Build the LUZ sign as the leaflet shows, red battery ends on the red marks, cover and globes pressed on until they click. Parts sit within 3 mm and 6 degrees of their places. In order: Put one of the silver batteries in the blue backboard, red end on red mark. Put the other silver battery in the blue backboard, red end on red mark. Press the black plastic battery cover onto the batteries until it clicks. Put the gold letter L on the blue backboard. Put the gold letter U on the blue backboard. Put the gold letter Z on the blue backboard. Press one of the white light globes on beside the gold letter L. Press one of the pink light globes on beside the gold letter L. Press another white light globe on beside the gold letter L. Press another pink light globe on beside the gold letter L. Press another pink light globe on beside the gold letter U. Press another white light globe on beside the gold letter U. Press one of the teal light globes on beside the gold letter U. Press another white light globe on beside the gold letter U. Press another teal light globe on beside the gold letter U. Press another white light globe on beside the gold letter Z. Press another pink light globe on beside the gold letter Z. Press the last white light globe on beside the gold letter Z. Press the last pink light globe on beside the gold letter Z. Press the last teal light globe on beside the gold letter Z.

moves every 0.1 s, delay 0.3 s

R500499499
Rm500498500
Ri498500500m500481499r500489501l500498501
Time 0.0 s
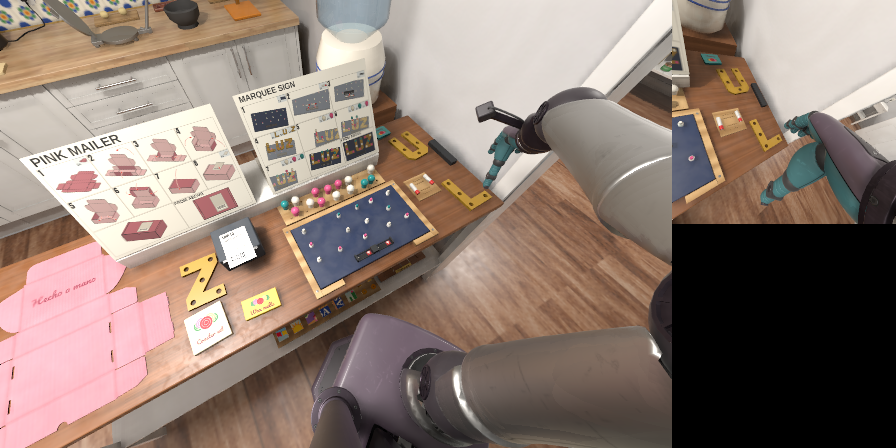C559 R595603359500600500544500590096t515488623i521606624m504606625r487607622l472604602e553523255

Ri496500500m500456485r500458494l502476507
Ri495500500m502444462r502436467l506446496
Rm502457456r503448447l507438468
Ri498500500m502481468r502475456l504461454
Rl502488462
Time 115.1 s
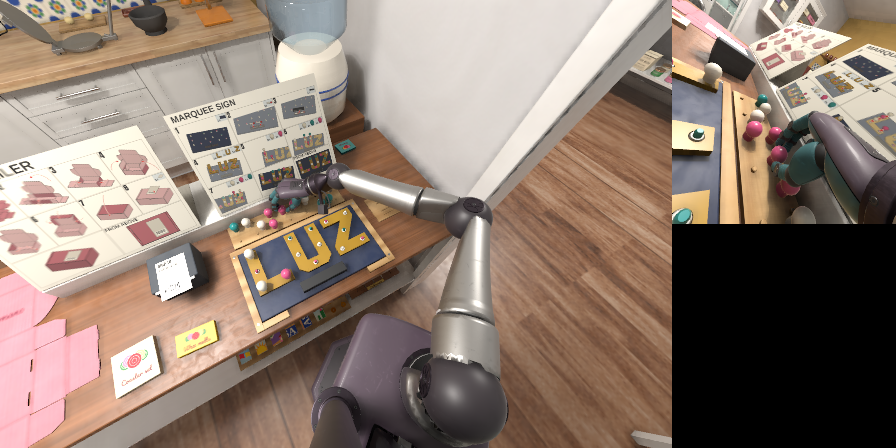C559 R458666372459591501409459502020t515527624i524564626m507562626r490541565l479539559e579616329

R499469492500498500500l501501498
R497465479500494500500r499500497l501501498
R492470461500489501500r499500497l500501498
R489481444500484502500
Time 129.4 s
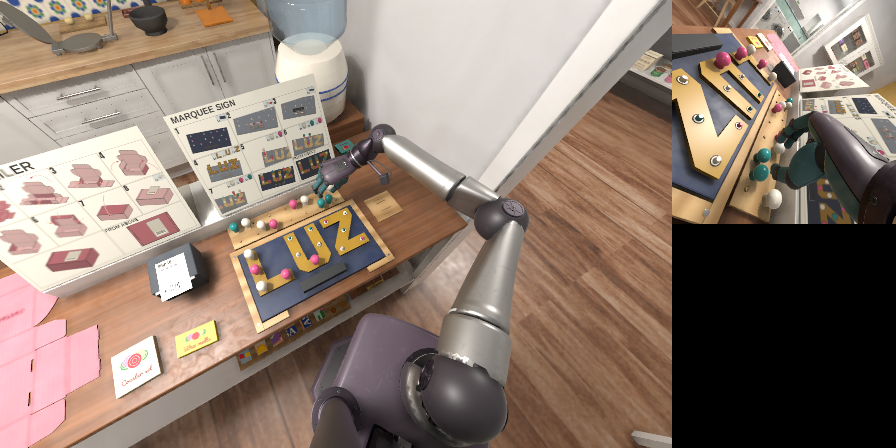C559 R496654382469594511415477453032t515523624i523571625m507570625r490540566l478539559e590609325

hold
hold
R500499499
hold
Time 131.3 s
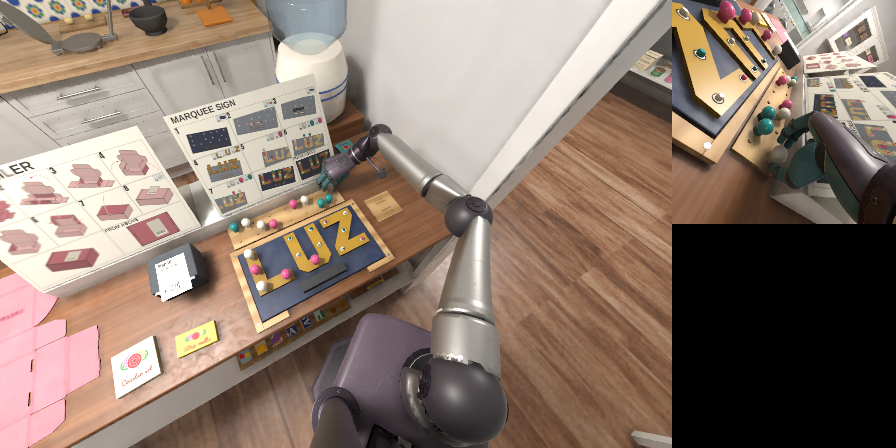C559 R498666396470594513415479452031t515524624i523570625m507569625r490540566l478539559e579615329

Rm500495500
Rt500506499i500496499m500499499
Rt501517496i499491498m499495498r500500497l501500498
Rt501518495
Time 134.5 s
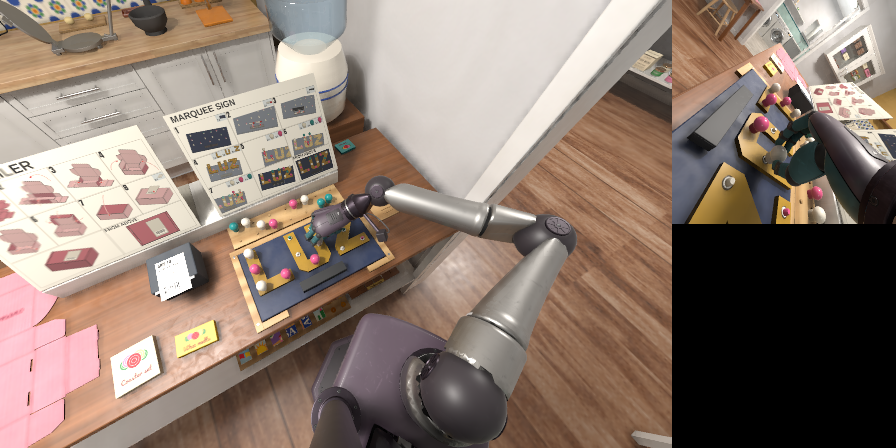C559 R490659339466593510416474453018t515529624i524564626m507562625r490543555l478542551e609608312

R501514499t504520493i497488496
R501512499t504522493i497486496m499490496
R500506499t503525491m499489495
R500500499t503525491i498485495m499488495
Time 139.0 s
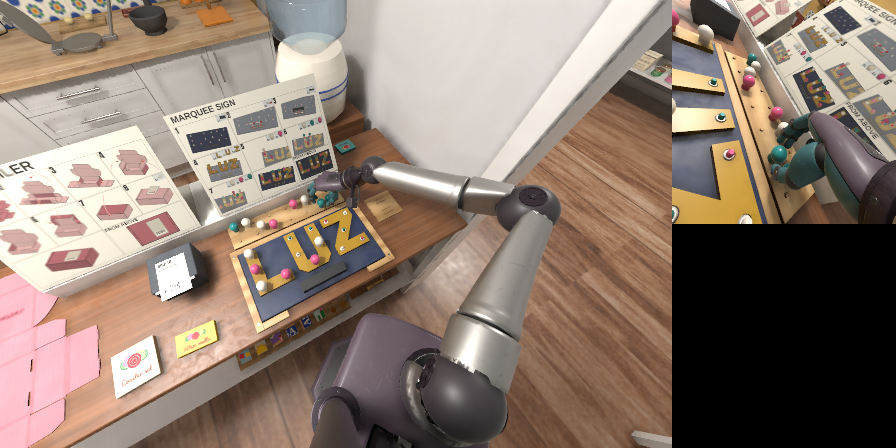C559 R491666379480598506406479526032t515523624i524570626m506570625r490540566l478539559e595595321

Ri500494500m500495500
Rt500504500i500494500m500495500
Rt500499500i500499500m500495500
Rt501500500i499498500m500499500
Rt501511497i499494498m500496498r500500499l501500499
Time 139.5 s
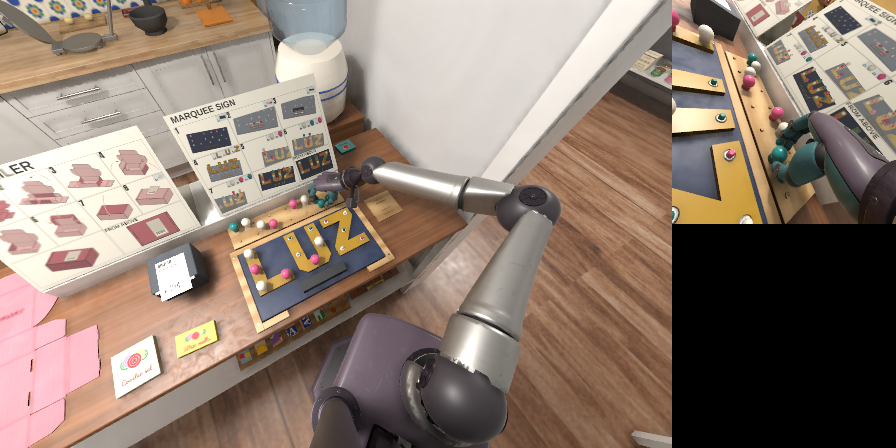C559 R491666379480598506406479526023t515527624i524565626m506566625r490540566l478539559e595595321

Rt502521494i498490497m499493497r500500497l501500497
Rm499493496
Ri498489496m499491496r500500497
R501496499t502519494r500500497l501500498
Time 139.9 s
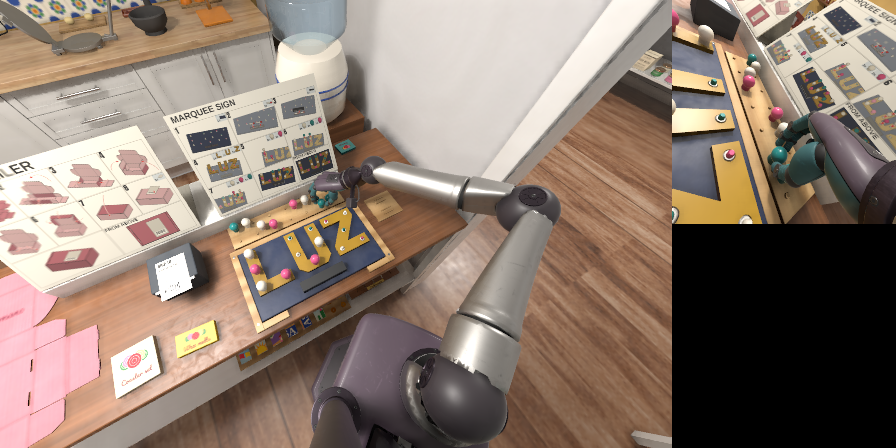C559 R491666379480598506406479526022t515527624i524563626m506563625r490540566l478539559e595595321

R501490499i498488496m500491497l501501498
R500484495t502520494r500500497l500501498
R498481487r500500497l500500498
R494481475501501501500t502521493m500491496l500500498
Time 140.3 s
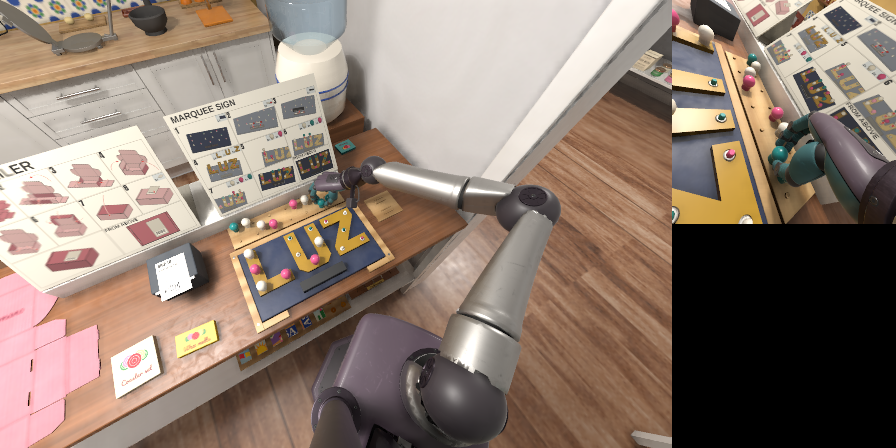C559 R491666378480598506406479526019t515529624i524563625m505563625r490540562l479539556e595595321

R490483462501501502500i498488496r500501497l500501498
R487486452501500503500t502522493i498487496m500490496l500501498
R487489447501500504500
R488493449r499501499l500501499
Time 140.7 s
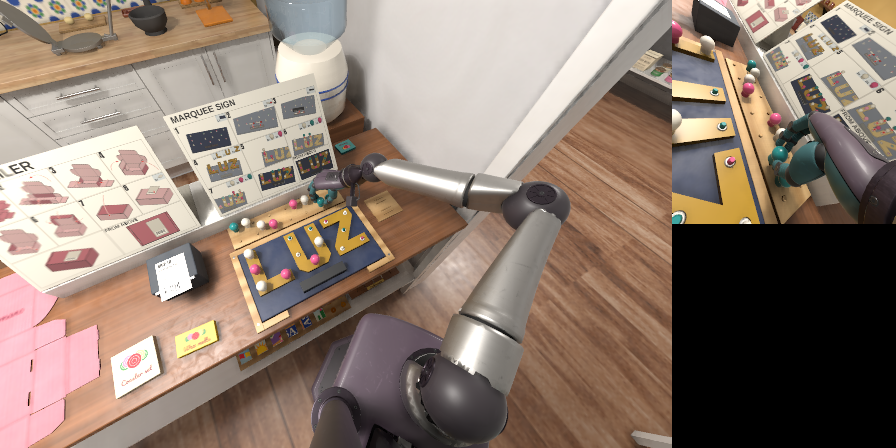C559 R490661375480598506406479527019t514529624i524563625m506563625r490540559l479540553e596590319

R489498457500500503500t503523492m500489495
R492501469
R496502482t503524491i498486495r500502499
hold
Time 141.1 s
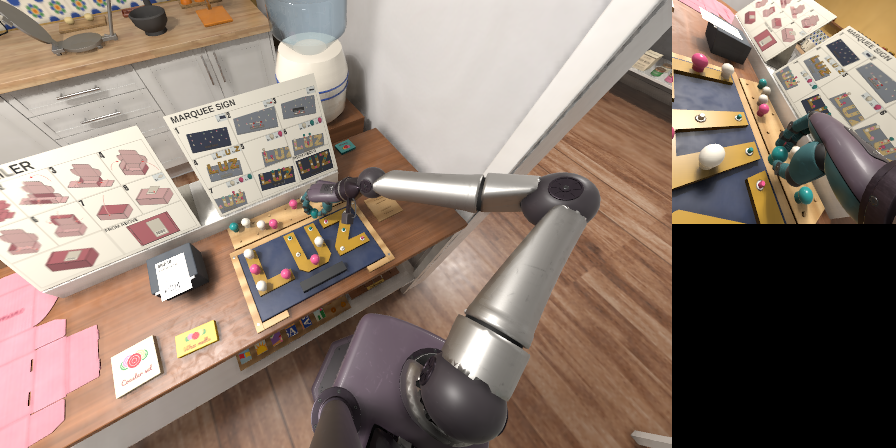C559 R486657360476597507407475527018t514529624i524563626m506563625r490541557l478541551e597579315

hold
hold
hold
R500501500498500500500
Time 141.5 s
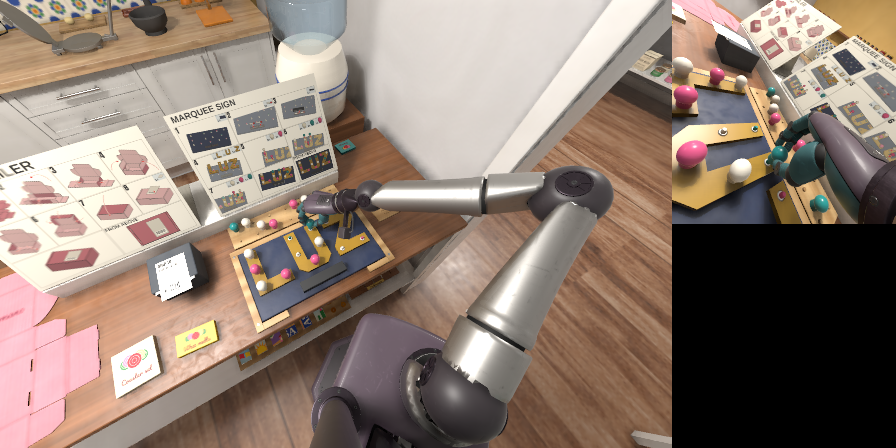C559 R484658353475597507407474527018t514530624i524563626m506563625r490543556l478542551e596575314

R499503501495500500500
R498505502
R498506502
R499507501
R500508499
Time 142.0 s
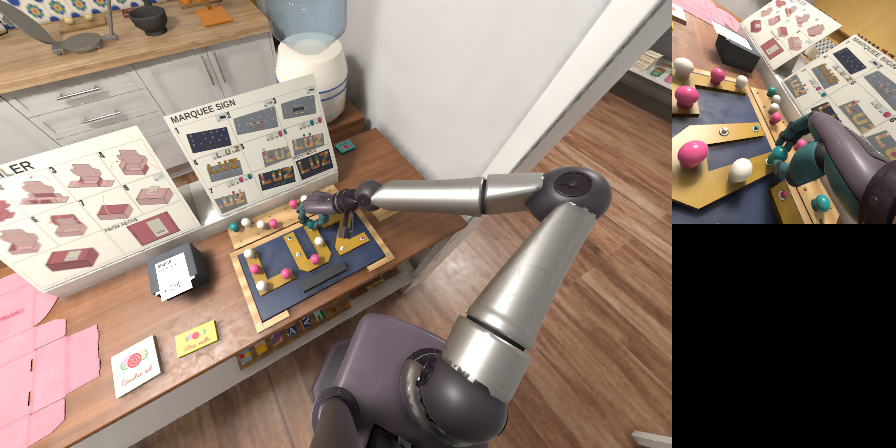C559 R484658353475597505407475527018t514530624i524563626m506563625r490543556l478542551e596576314

R501512498
R501515498
R501513498
R501511499
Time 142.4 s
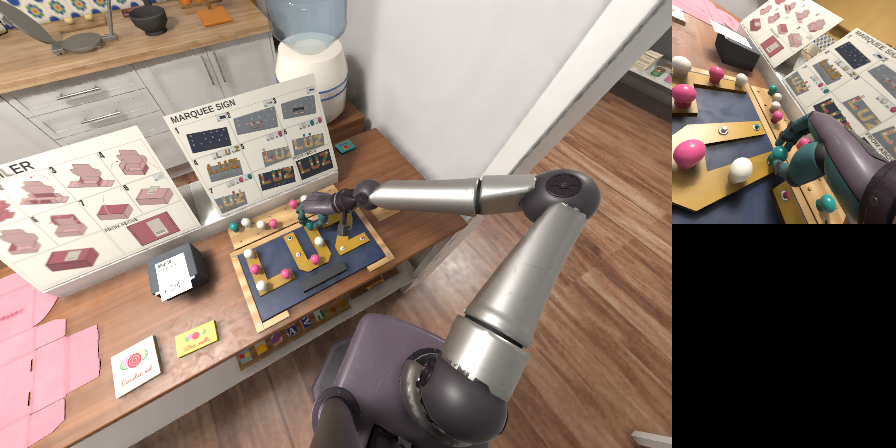C559 R483661353475597502407475528018t514530624i524563626m506563625r490543556l478542551e595579316

R501505499t503524491m499488495
R500499499
R500497499
R500496499
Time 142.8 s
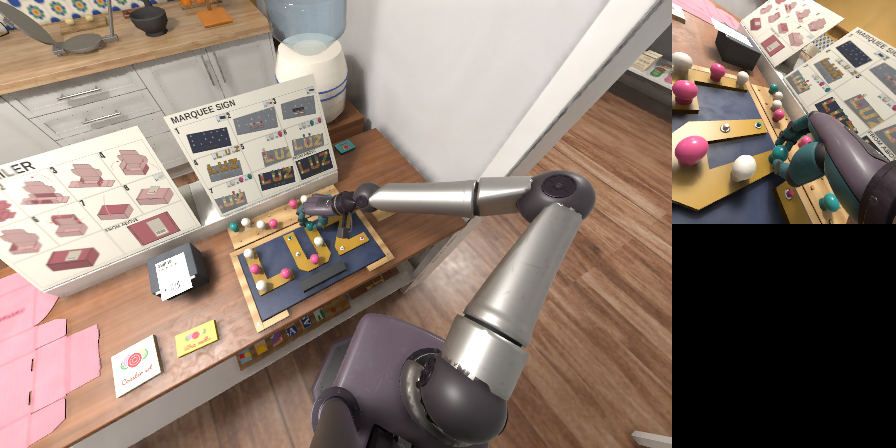C559 R483662354474597503407474528018t515531623i524563626m506563625r490543556l478542551e595581317

R500496499
hold
hold
Rt501513496i499493498m500494498
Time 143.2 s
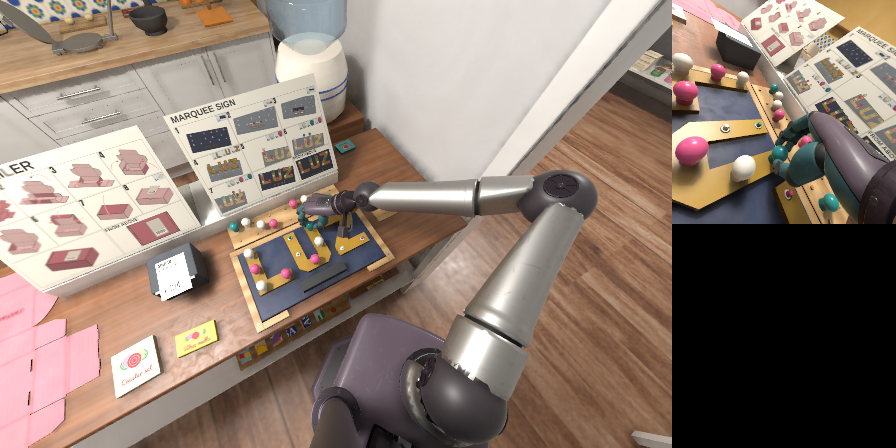C559 R483662353475597502407475528018t515530623i524563626m506563625r490543556l478542551e595580316

R500498499t500501500i500501500m500501500
Rt500498500i500502500m500502500
Rt500497500i500505500m500505500
Rt500496500i500508500m500506500r500499502l500499501
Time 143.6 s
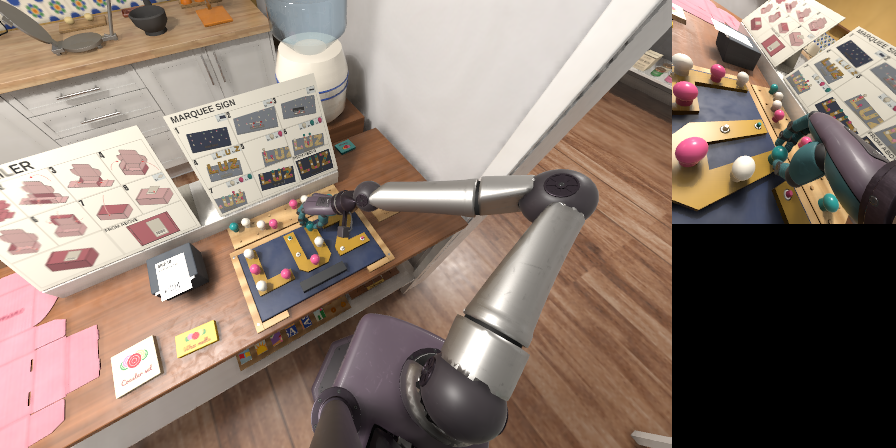C559 R483661353475597502407475528019t514529624i524563626m505563625r490543556l478542551e595579316

R500497499t500495500i500506500r500496504l500500503
R499486498500501500500t501497500m501503500r500499505l500499503
R494474498501503500500i499500500r500499503l501498506
R480470498504509500500r500501505
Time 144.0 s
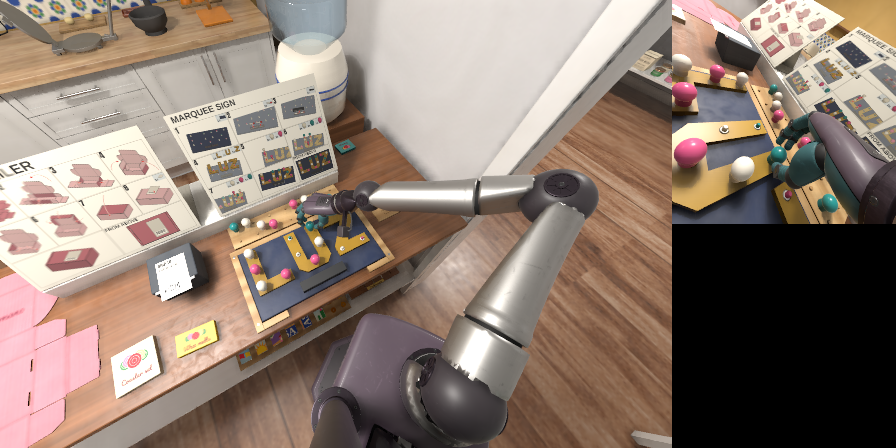C559 R483661353475597503407475528029t514525624i524569626m506568625r490543557l478541551e595579316

R465475498507514500500t500501501l500500503
R456486498508517500500l500500502
R455494499509518500500r500500502e383425474
R458499501509519500500e384446470
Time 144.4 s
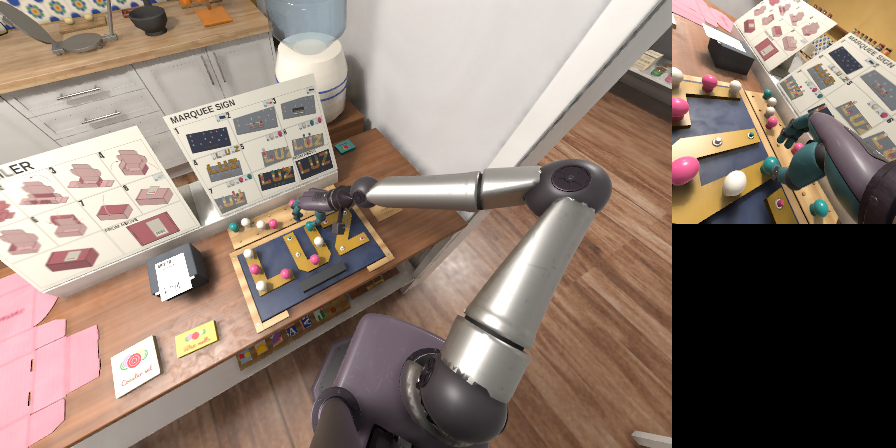C559 R480654353475597506409475532033t515523624i524571626m506570625r490541562l479539557e592572314

R459501503510519499500r500499501e392465469
R458503503510520499500r500499501l501499501e401481470
R456505503511520498500e405493469
R454507502510520497500e408502466
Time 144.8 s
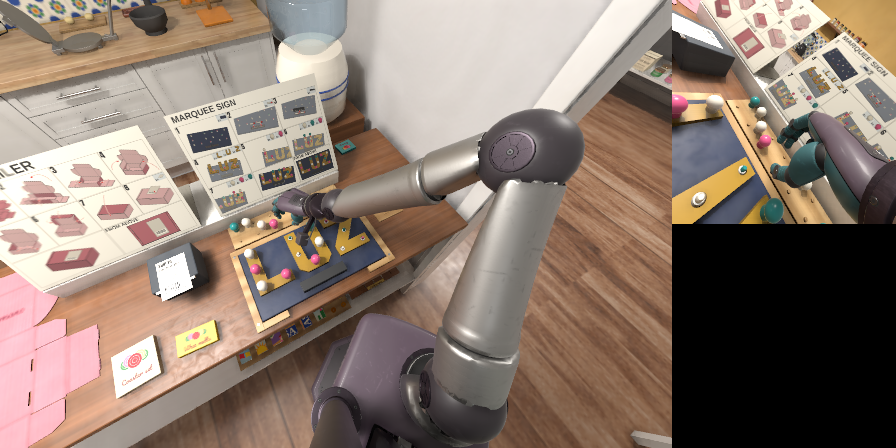C559 R465653353478596518417472547032t515524625i523571626m507570625r490541565l478540559e558547308

R455508501509519496500e415509466
R460507500507516496500
R473505498505510497500
hold
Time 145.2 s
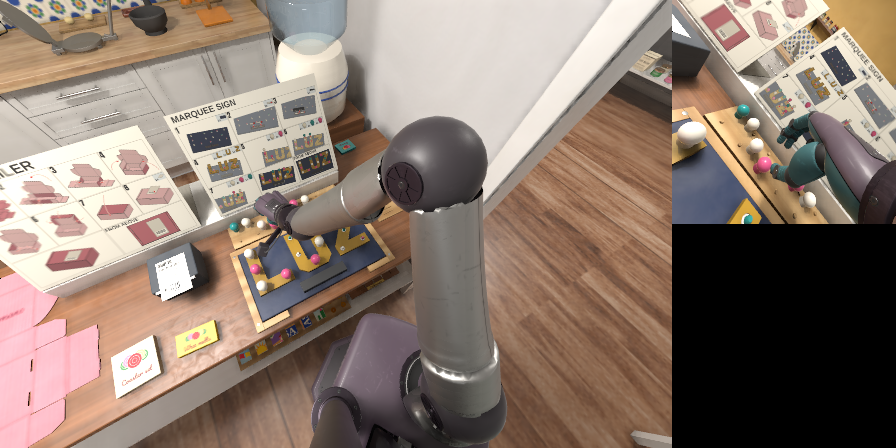C559 R451655356485593532428467561032t515524625i523571626m507570625r490540566l479539560e528543298

hold
hold
hold
hold
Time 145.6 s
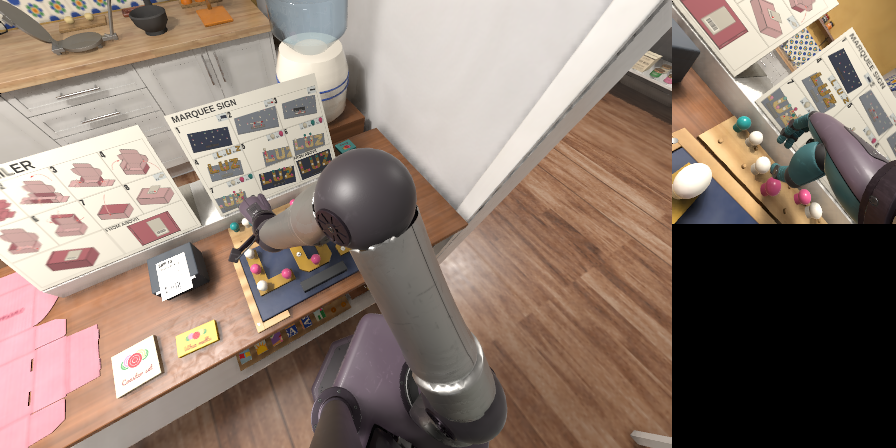C559 R443656356491592538434466567032t515524625i523571626m507570625r490540566l479539560e511545290

hold
R502511499
R502522499
R503529499
R502527499
R501517499
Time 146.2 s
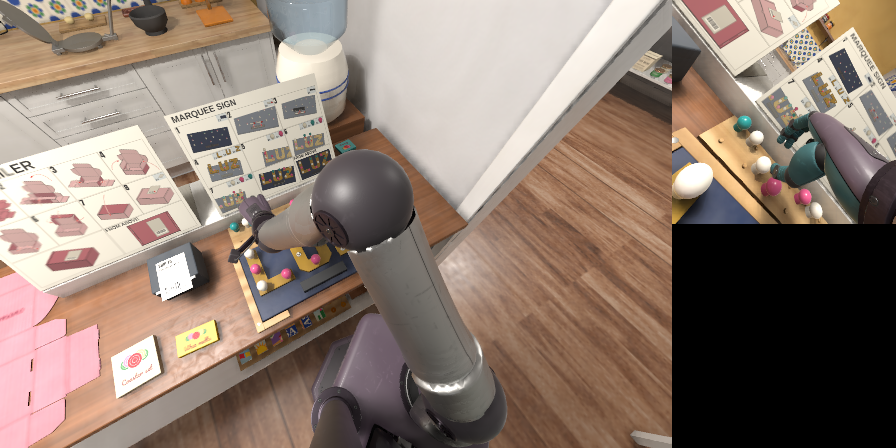C559 R443657356492592539434466567032t515524625i523571626m507570625r490540566l479539560e510546291

hold
hold
R501500499
hold
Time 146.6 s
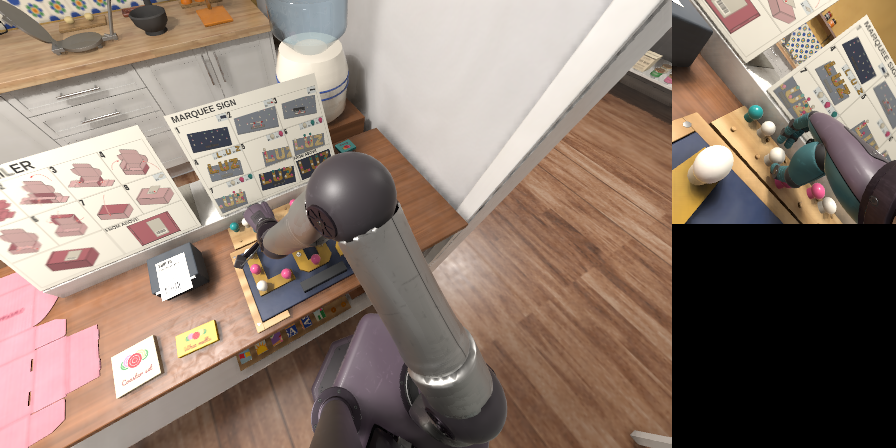C559 R443665356492592539434466567032t515524625i523571626m507570625r490540566l479539560e508551295

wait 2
Rt500507500i500494500m500496501
hold
Ri500494499m500496500
Rt500506500i500494500m500494500
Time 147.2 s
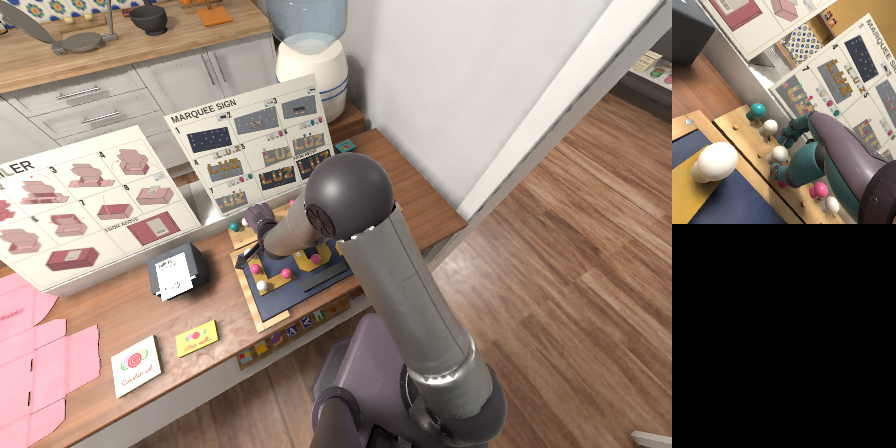C559 R443666356492592539434466567032t515524625i523570626m507570625r490540566l479539560e508552296

Rt500501500i500499500m500494500
Rt500504499m500499500
Rt501514495i499495498m499496497r500500499l500501499
Rt502524492i499490497m499492496r500500497l500500497
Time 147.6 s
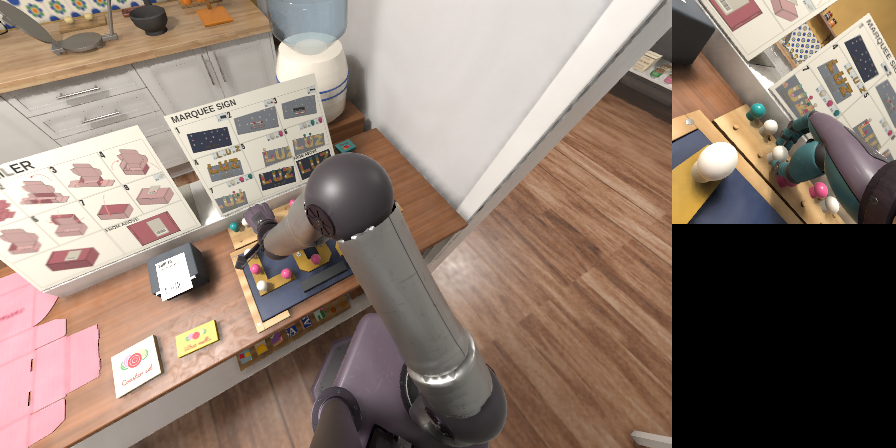C559 R443666356492592539434466567021t515529625i524564626m507565626r490540566l479539560e508552296

R500498499t502521493m499491496l501500497
R500493499i498489497m500490496r500500497l501500497
R501486499r500500497l501501497
R505477496t502520493i498489496m500489496
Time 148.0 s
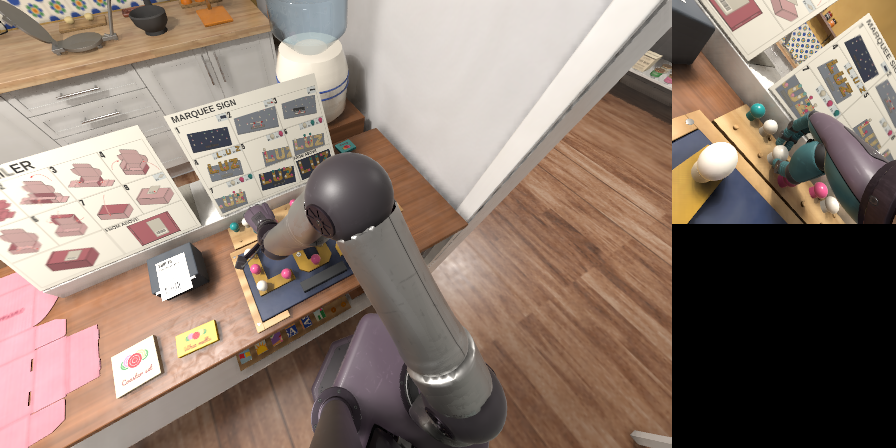C559 R443666356492592539434466567018t515532624i524565626m506565625r490540564l479539558e508552296

R511470491t502521493r500500497l500500498
R524472480501500501500r500500497l500500498
R537479469501500502500t502522492i498489496l500500498
R548489460502500502500r500501498l500501498
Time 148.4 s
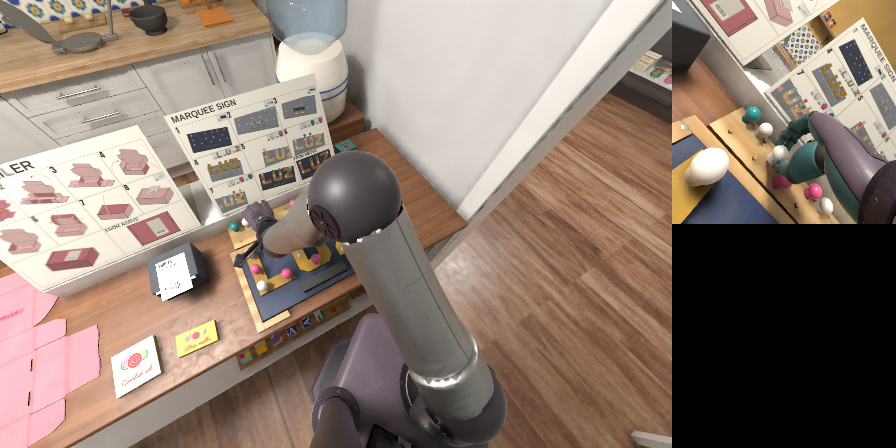C559 R444662355492592539434466567018t515531624i524564625m506565625r490540561l479540555e509550294

R552496457502500502500t502525491i498487496m500488495
R553501456502500502500t502527489i498486495m500487494r499501498l500501499
R552503457r499501499l500501499
R545506462502500501500
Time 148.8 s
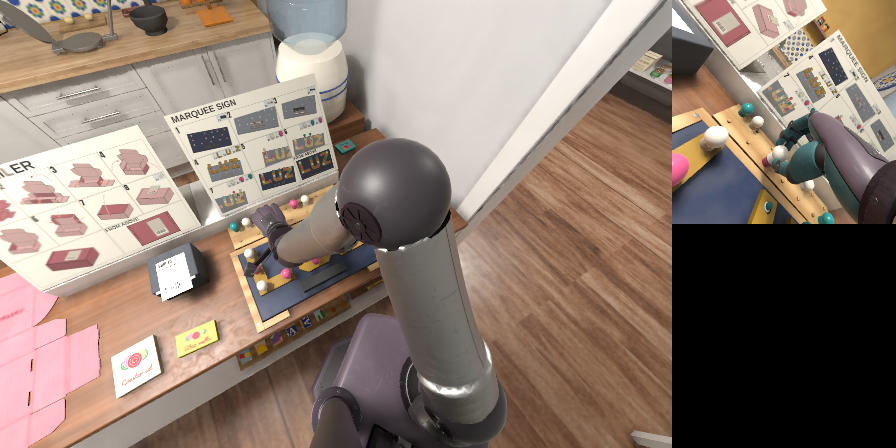C559 R455655346490591540435463567018t515531624i523564625m506565625r491540558l479540552e517541288

R537508469t503526490i498486496r500502499l500501499
R523507480
R512505490
hold
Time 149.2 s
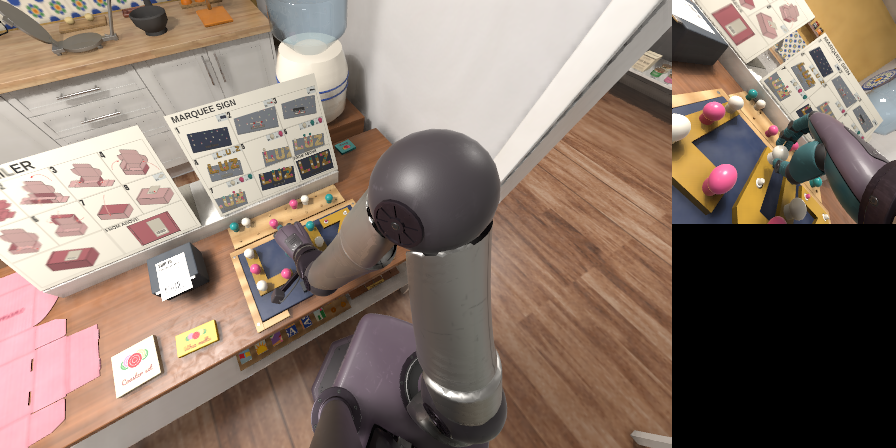C559 R471656333488590542436461566018t515532624i523564625m507565625r490541557l478541551e523536286

hold
hold
R501499499
hold
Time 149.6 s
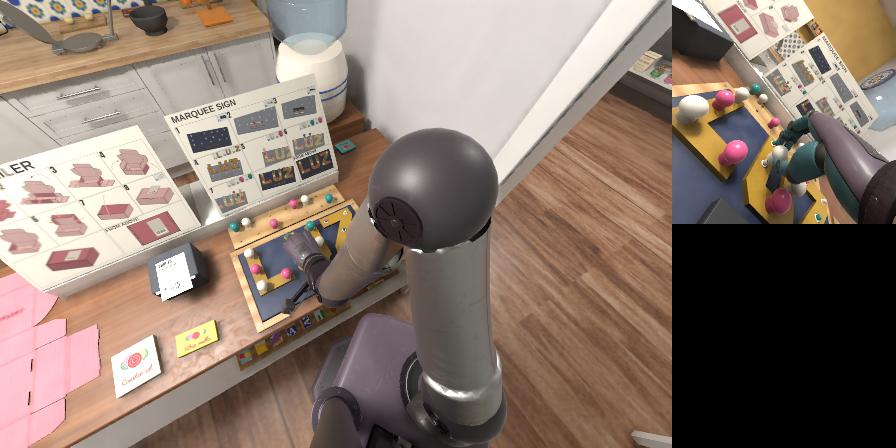C559 R475658329488590543436460566018t515532624i524564625m507565625r490543556l478542551e523537286

hold
R501502499
R501505499
R501507501
R501507503
R501508502
R501509499
